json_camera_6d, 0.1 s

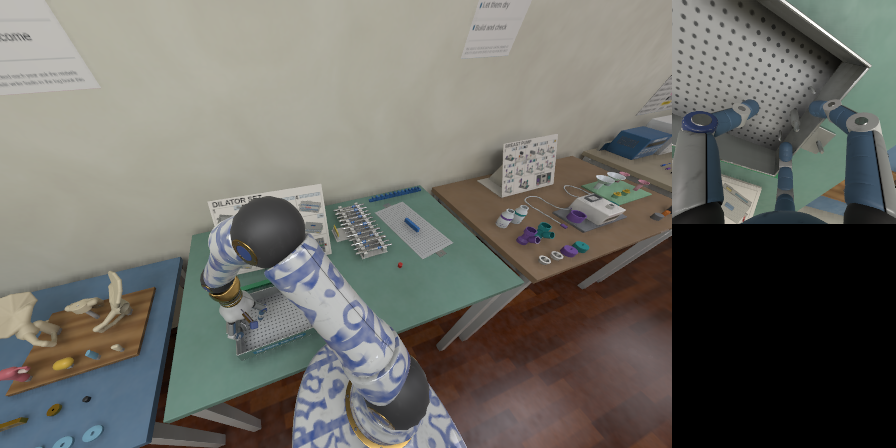R -283 309 712, 0 72 69, -94 23 -24, 65, tips 0 -40 146, 34 21 147, -35 23 147. Base. Camera 769, 0 -72 -70
{"arm": {"position": [-0.283, 0.309, 0.712], "rotation": [0.328, 0.655, -0.681, -0.945, 0.227, -0.237], "gripper": 0.065, "thumb": [0.000, -0.040, 0.146], "index": [0.034, 0.021, 0.147], "middle": [-0.035, 0.023, 0.147]}, "base": [0.000, 0.000, 0.000]}

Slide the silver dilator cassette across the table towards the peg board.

{"arm": {"position": [-0.320, 0.321, 0.702], "rotation": [0.328, 0.657, -0.679, -0.945, 0.225, -0.238], "gripper": 0.074, "thumb": [0.000, -0.040, 0.146], "index": [0.038, 0.031, 0.147], "middle": [-0.037, 0.027, 0.147]}, "base": [0.000, 0.000, 0.000]}
